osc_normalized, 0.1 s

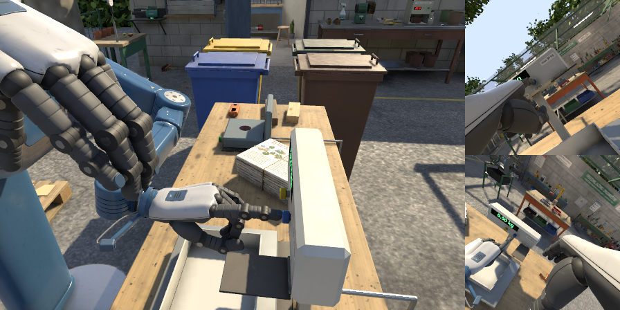R 622 -485 551, 0 0 -100, 100 0 0, 136, tips 21 -15 175, 30 148 177, 6 149 178, -18 150 173, -40 147 146. L 773 -292 230, 66 0 -75, -75 -1 -66, 17, tips 35 -90 156, 39 -203 138, 7 -54 149, -14 -51 144, -39 -106 155. Camera 840 -755 731, -13 85 -51, 99 14 -2

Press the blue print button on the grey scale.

[-0.004, -0.003, 0.000, 0.000, 0.000, 0.000, -1.00, 0.000, 0.000, 0.000, 0.000, 0.000, 0.000, 0.000, 0.000, 0.000, 0.000, 0.000, 0.000, 0.000, 0.000, 0.000, -0.003, -0.003, 0.000, 0.000, 0.000, 0.000, 0.75, 0.000, 0.000, 0.000, -0.007, -0.008, -0.008, 0.000, 0.000, 0.000, 0.000, 0.000, 0.000, 0.000, 0.000, 0.000]
